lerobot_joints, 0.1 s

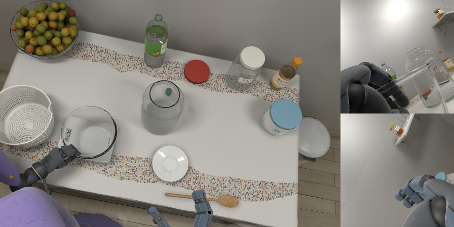R joints 81 30 -44 138 -140 80 -18, 404 -25 1421, 29 95 8, 92 -25 -31, 83, tips 17 -11 104, 26 92 107, 7 92 107. L joints 3 63 -81 109 -78 -83 145, 284 339 861, 74 -3 -67, -65 -24 -72, 2, tips 19 -34 103, 26 -51 106, 7 -51 106. Torso joints 438. Camera 307 -28 2046, 29 24 -93, 81 -57 10
{"right_j1.pos": 80.6, "right_j2.pos": 30.3, "right_j3.pos": -44.2, "right_j4.pos": 138.3, "right_j5.pos": -140.1, "right_j6.pos": 80.0, "right_j7.pos": -18.5, "right_grip.pos": 100, "right_thumb_x.pos": 16.7, "right_thumb_y.pos": -10.8, "right_thumb_z.pos": 104.2, "right_index_x.pos": 26.3, "right_index_y.pos": 91.7, "right_index_z.pos": 106.6, "right_middle_x.pos": 7.2, "right_middle_y.pos": 91.7, "right_middle_z.pos": 106.6, "left_j1.pos": 2.7, "left_j2.pos": 63.2, "left_j3.pos": -81.4, "left_j4.pos": 109.0, "left_j5.pos": -78.0, "left_j6.pos": -83.3, "left_j7.pos": 144.6, "left_grip.pos": 2, "left_thumb_x.pos": 18.9, "left_thumb_y.pos": -34.1, "left_thumb_z.pos": 103.5, "left_index_x.pos": 26.3, "left_index_y.pos": -51.3, "left_index_z.pos": 106.2, "left_middle_x.pos": 7.2, "left_middle_y.pos": -51.3, "left_middle_z.pos": 106.2, "t1.pos": 438.4}

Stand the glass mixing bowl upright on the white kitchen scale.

{"right_j1.pos": 80.6, "right_j2.pos": 30.3, "right_j3.pos": -44.3, "right_j4.pos": 138.3, "right_j5.pos": -140.2, "right_j6.pos": 79.9, "right_j7.pos": -18.5, "right_grip.pos": 100, "right_thumb_x.pos": 16.7, "right_thumb_y.pos": -10.8, "right_thumb_z.pos": 104.2, "right_index_x.pos": 26.3, "right_index_y.pos": 91.7, "right_index_z.pos": 106.6, "right_middle_x.pos": 7.2, "right_middle_y.pos": 91.7, "right_middle_z.pos": 106.6, "left_j1.pos": 2.7, "left_j2.pos": 62.9, "left_j3.pos": -81.3, "left_j4.pos": 108.4, "left_j5.pos": -78.0, "left_j6.pos": -83.1, "left_j7.pos": 144.9, "left_grip.pos": 0, "left_thumb_x.pos": 17.4, "left_thumb_y.pos": -45.6, "left_thumb_z.pos": 98.5, "left_index_x.pos": 26.3, "left_index_y.pos": -41.3, "left_index_z.pos": 100.7, "left_middle_x.pos": 7.2, "left_middle_y.pos": -49.5, "left_middle_z.pos": 106.2, "t1.pos": 438.6}
